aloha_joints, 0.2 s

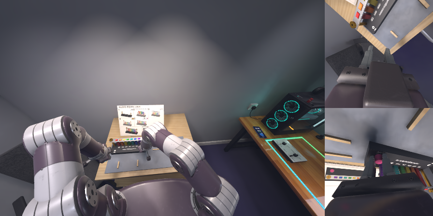R joints -39 59 32 72 26 -10 -17, 455 115 59, 37 21 -91, -50 87 0, 23. L joints 25 -2 61 109 1 -10 -91, 353 327 213, 33 16 -93, -84 -40 -37, 34. Torso joints 897. Base. Camera 25 -4 927, 72 -6 -70, -9 -100 0
[0.436, -0.027, 1.064, 1.901, 0.019, -0.177, -1.583, 0.36, -0.689, 1.034, 0.564, 1.261, 0.454, -0.167, -0.296, 0.24, 0.897, 0.000, 0.000, 0.000]

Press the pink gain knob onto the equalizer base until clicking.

[0.433, -0.025, 1.064, 1.900, 0.022, -0.176, -1.584, 0.33, -0.685, 1.026, 0.574, 1.257, 0.433, -0.162, -0.288, 0.36, 0.897, 0.000, 0.000, 0.000]
